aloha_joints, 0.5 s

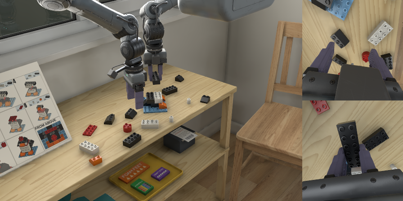R joints 63 23 -98 92 -72 -25 15, 396 -90 76, 0 0 -100, -63 -78 0, 30. L joints 79 25 -126 115 -56 -26 63, 293 129 84, 0 1 -100, -92 39 0, 78. Torso joints 498. Base. Camera -604 937 719, 63 -62 -47, -72 -70 -3
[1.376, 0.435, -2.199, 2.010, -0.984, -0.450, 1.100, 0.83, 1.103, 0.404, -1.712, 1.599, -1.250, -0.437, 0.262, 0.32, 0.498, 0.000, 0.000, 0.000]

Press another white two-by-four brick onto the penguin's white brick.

[1.299, 0.974, -2.163, 2.103, -0.899, -0.524, 0.889, 0.83, 1.179, 0.116, -1.877, 1.630, -1.253, -0.405, 0.666, 0.00, 0.497, 0.000, 0.000, 0.000]
